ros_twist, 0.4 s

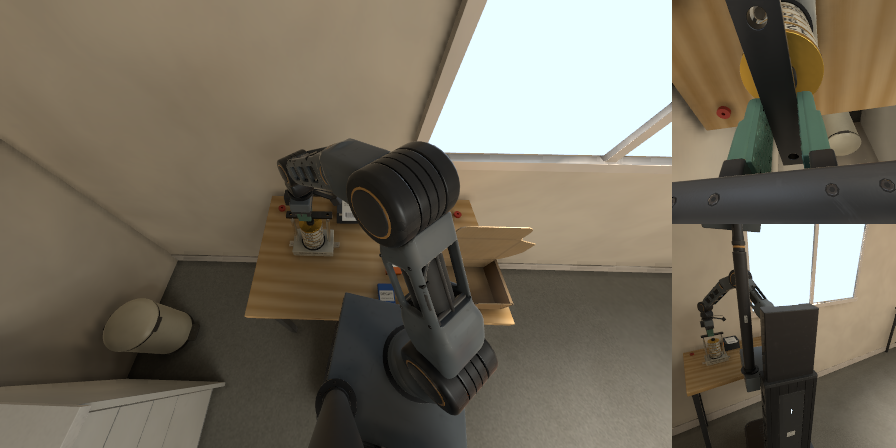R 376 366 211, 0 0 -100, -98 -20 0, 23. Base. Head 13 58. Camera 7 182 782, 52 12 -85, 23 -97 0

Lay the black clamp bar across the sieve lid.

twist: {linear: {x: 0.000, y: -0.001, z: -0.026}, angular: {x: 0.00, y: 0.00, z: 0.00}}
gripper: {position: 0.014}
cmd_vel: {linear: {x: 0.000, y: 0.000}, angular: {z: 0.000}}
head: {pan: 0.00, tilt: 0.00}
